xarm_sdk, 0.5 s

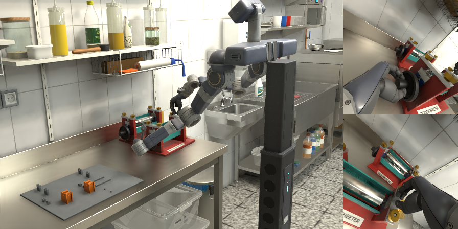R 582 -65 194, 3 -1 -100, 100 6 3, 6, tips 15 36 124, 24 57 125, 6 57 126, -10 40 66, -21 39 60. L 558 223 81, 9 -94 -34, -100 -9 0, 22, tips 12 -29 124, 23 -66 125, 6 -66 125, -10 -43 56, -22 -42 51. Base. Camera -822 1601 768, 63 -73 -26, -76 -65 -3
right.set_servo_cartesian([581.5, -65.1, 193.5, 178.2, 0.8, 93.2])
right.set_gripper_position(54)
right.move_thumb(14.6, 35.9, 124.3)
right.move_index(23.5, 56.9, 124.9)
right.move_middle(6.4, 56.9, 125.9)
right.move_ring(-9.8, 40.4, 66.2)
right.move_little(-21.4, 39.0, 59.8)
left.set_servo_cartesian([558.2, 222.6, 81.1, 179.3, -70.2, -83.9])
left.set_gripper_position(194)
left.move_thumb(12.3, -28.8, 123.7)
left.move_index(23.0, -65.5, 124.8)
left.move_middle(6.0, -66.0, 124.8)
left.move_ring(-10.1, -42.7, 55.8)
left.move_little(-22.0, -41.9, 50.8)
base.move(0.0, 0.0, 0.0)

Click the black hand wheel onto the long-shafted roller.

right.set_servo_cartesian([580.4, -65.2, 183.8, 179.9, 0.3, 94.3])
right.set_gripper_position(100)
right.move_thumb(14.5, 35.7, 124.3)
right.move_middle(10.0, 67.9, 128.9)
right.move_ring(-9.8, 40.3, 66.2)
right.move_little(-21.0, 39.1, 59.8)
left.set_servo_cartesian([558.9, 226.3, 80.1, 179.2, -70.4, -84.6])
left.set_gripper_position(62)
left.move_thumb(16.0, -50.7, 116.4)
left.move_index(22.2, -55.9, 122.1)
left.move_middle(5.9, -54.1, 120.8)
left.move_ring(-10.3, -42.9, 55.5)
left.move_little(-21.6, -41.9, 50.7)
base.move(0.0, -0.1, 0.0)
